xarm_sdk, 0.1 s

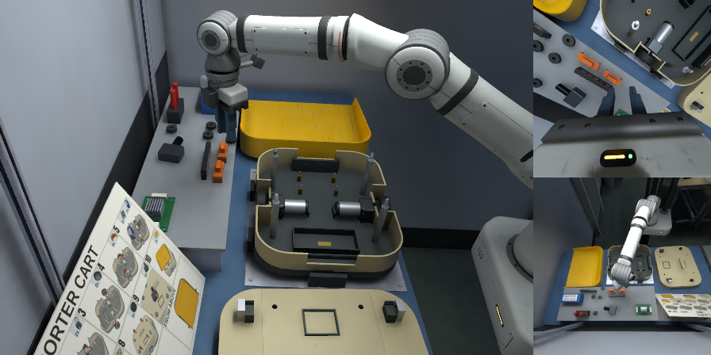R 757 -160 232, -6 0 -100, -74 67 4, 26. Base. Camera 578 647 769, 8 -77 -63, -99 -14 6
arm.set_servo_cartesian([756.9, -159.8, 231.5, 177.7, -2.4, -131.9])
arm.set_gripper_position(198)
base.move(0.0, 0.0, 0.0)

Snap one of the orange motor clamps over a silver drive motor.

arm.set_servo_cartesian([766.7, -166.1, 218.3, 178.2, -1.1, -112.0])
